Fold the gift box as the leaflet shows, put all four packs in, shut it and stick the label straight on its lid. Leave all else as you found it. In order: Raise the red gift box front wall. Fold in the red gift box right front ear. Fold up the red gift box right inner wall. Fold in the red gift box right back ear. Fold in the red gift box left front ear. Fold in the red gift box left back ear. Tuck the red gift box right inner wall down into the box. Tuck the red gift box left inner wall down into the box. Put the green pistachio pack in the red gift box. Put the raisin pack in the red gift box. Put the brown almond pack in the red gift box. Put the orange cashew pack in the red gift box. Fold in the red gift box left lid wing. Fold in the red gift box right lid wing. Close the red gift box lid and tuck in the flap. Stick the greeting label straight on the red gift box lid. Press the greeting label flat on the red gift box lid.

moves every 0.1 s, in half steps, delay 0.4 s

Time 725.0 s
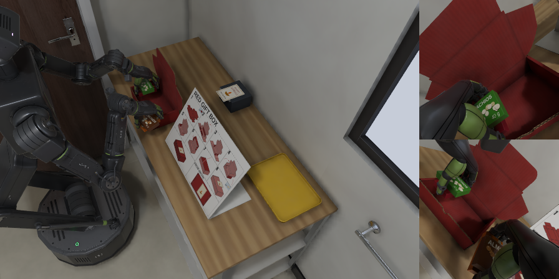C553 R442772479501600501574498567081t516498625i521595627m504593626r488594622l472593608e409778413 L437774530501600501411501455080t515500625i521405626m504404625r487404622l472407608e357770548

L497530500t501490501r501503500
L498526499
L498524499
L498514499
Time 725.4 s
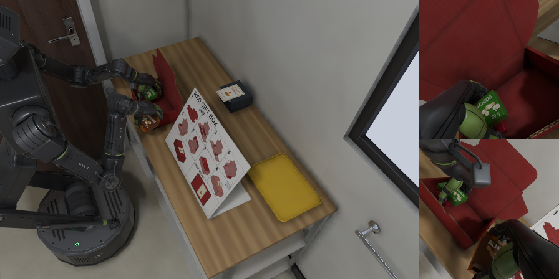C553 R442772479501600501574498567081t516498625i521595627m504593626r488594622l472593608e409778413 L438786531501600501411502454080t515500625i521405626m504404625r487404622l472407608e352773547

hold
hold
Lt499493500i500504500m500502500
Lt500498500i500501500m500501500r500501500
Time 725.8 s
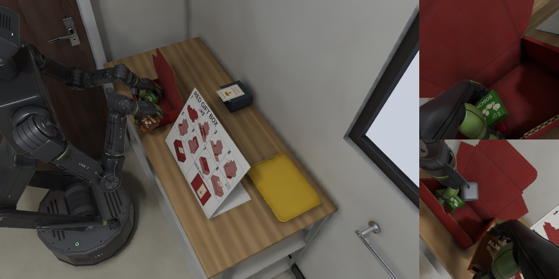C553 R442772479501600501574498567081t516498625i521595627m504593626r488594622l472593608e409778413 L438792531502600501411502454080t517500625i521405626m504404625r488404621l472407608e349775546

Lt500501500i500499500m500499500r500499500l500499500
Lt500503500i500497500m500496500r500496500l500497499
hold
Li500498500
Lt500502500i500498500m500498500r500497500l500494497
Lt499503500m500499500r500498500
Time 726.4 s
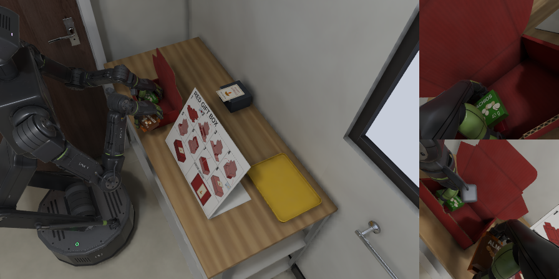C553 R442772479501600501574498567081t516498625i521595627m504593626r488594622l472593608e409778413 L438792531501600501411502454084t516502625i521403625m504403625r488403621l472407608e349775546

hold
hold
Lt500501500
hold
hold
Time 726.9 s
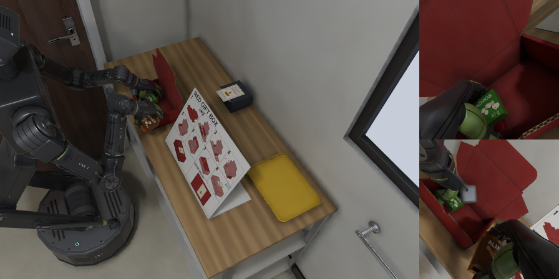C553 R442772479501600501574498567081t516498625i521595627m504593626r488594622l472593608e409778413 L438792531501600501411502454091t516506625i521400625m504399625r488399621l473401605e349775546

L498476499
L498454499
L498444499
L496442499e524480512
L494434498
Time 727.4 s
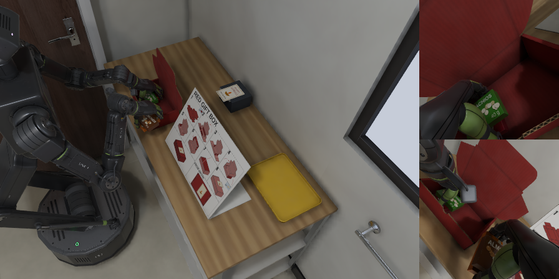C553 R442772479501600501574498567081t516498625i521595627m504593626r488594622l472593608e409778413 L438791531501600501411502454093t515507625i521400625m504399625r488399621l473400605e350774546

L489426501498500499500
L474424523490500497500
R499498504 L458426546482502493500
R506498531500508500500e512492523 L447428560479502491500
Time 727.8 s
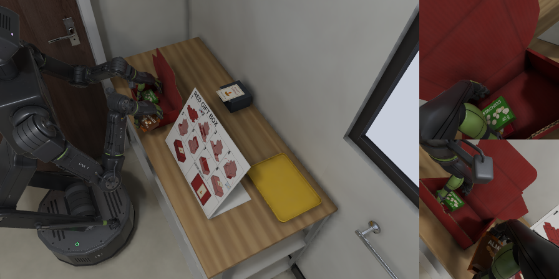C553 R442772479501600501574498567081t516498625i521595627m504593626r488594622l472593608e409778413 L437778531502600501411502454093t515507625i521400625m504399625r488399621l473400605e356770548

R515500561500514500500e531478535 L447428565478500490500e467480553
R519502572500516500500e542468537 L469426573473500489500e465458572
R518502573500518500500e542464537 L493424579470500486500e463442581
R510502570501518498500e540462540 L507424583469500485500e473444565
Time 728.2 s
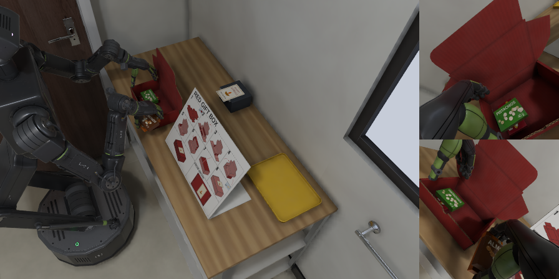C553 R443772481501600501576498565081t516498625i521595627m504593626r488594622l472593608e410777415 L430762539506599490411501455093t515507625i521400625m504399625r488399621l473400605e354767554

R503502567501516498500e534462540 L516428579470500483500e493460538
R498504566500516500500e530460545 L511454547480500489500
R499502561500516500500e526460544 L503484513
R502500535503510500500e514476527
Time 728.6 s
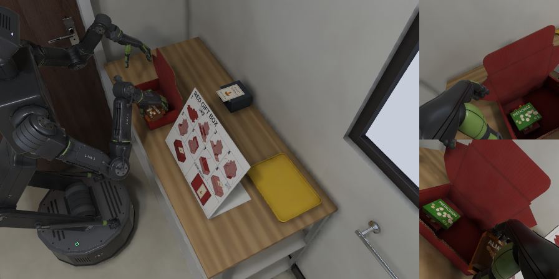C553 R447773498501600501584498555081t516498625i521595627m504593626r488594622l472593608e419769423 L427746555516594469411500455093t515507625i521400625m504399625r488399621l473400605e347757569

R500498510e505492507 L499498494
hold
hold
hold
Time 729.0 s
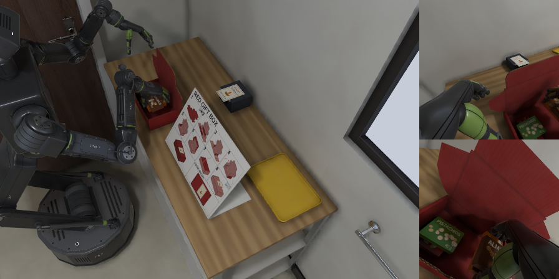C553 R447774510501600500589498546081t516498625i521595627m504593626r488594622l472593608e424762432 L429740562520590461411500455093t515507625i521400625m504399625r488399621l473400605e347754571

hold
R500498497
R501498496
hold
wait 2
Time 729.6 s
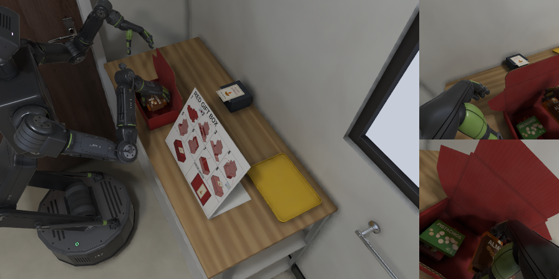C553 R447774511502600501589498546081t516498625i521595627m504593626r488594622l472593608e424762432 L429740561520590461411500455093t515507625i521400625m504399625r488399621l473400605e347754571

R500516497e505498491 L500498497t500489500i500512500m500512500r500512500l500510504
R500534497e509498482 Ll500511504
R503542497500502500500e503504484 Lt499491499i500511500m500512500r500512500l500512503
R503540497e494510488 Lt499492499i500511500m500512500r500512500l499504500
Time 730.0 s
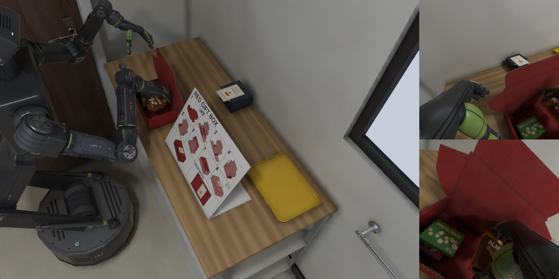C553 R447774510501600501589498546081t516498625i521595627m504593626r488594622l472593608e424762431 L429740561520590461411500455093t515507625i521400625m504399625r488399621l473400605e347754571

R501542498 Lt500489500i500510500m500510500r500510500l499500499
R500540500 Lt500495500i500504500m500505500r500505500l499497498
R498534499 Lt500496500i500503500m500503500r500503500l499496498
R500526497 Lt500497500l499496498
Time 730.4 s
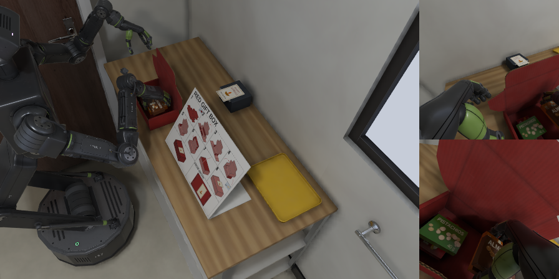C553 R448783510502600501589498545081t516498625i521595627m504593626r488594622l472593608e425763428 L429740561520590461411500455065t515495624i521415626m504414625r488414622l474417611e347754571

R500524497 Li500503500m500501500l499501498
R500522497 Li500501500l499496498
R500512497 Lt500496500i500502500m500501500l499502498
Lt500499500i500499500l499500499
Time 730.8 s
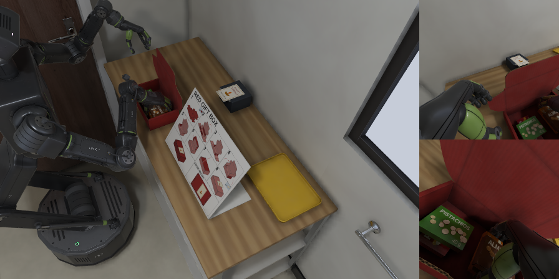C553 R448791510502600501589498545081t516498625i521595627m504593626r488594622l472593608e422766426 L429740561520590461411500455051t515487624i521421626m504421625r488421622l474417611e347754571

Li500499500l500503500
hold
Lm500499500
hold
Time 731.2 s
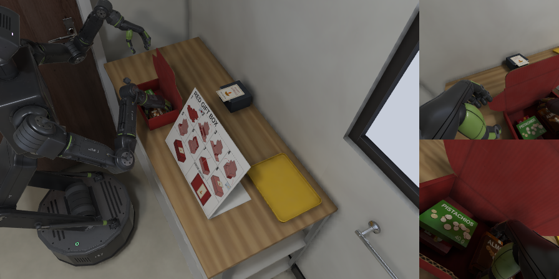C553 R448794510502600501589498545081t516498625i521595627m504593626r488594621l472593608e422767425 L429740561520590461411500455047t515484624i521422626m504422625r488421622l472418609e347754571

hold
L499496494
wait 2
L500498497
hold
Le508506491
Le520516478
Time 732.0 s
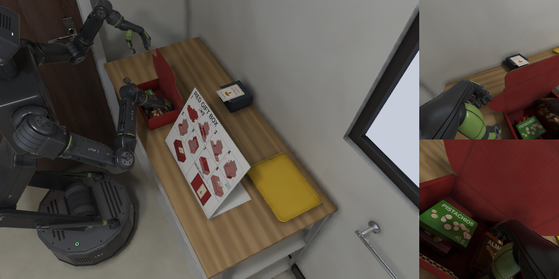C553 R448794510501600501589498545081t516498625i521595627m504593626r488594621l472593608e422767425 L429740561520590461411500455048t515485624i521422626m504421625r488421622l473419609e347754571

Le531520468
Le533520465
hold
hold
hold
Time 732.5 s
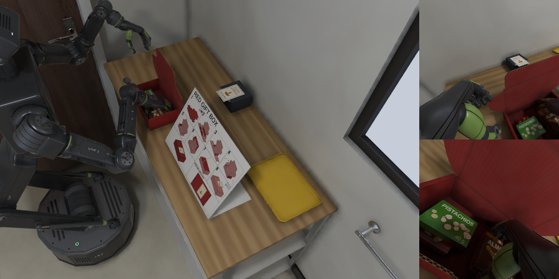C553 R448794510502600501589498545081t516498625i521595627m504593626r488594621l472593608e421767425 L429740561520590461411500455048t515485624i521422626m504421625r488421622l473419609e351757567

hold
hold
Rt498508501m500495500
Rt500502500i500499500m500498500r500499500
